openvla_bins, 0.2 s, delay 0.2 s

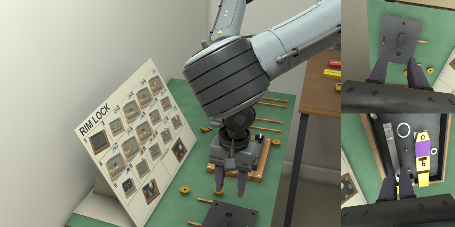R 164 96 1316, 2 86 51, 95 14 -28, 11. L 138 170 1054, 1 85 52, -93 -19 33, 40. Base. Camera 826, -2 -86 -52

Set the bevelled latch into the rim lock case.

128 130 129 128 128 128 0 128 128 128 128 128 128 108 128 128 128
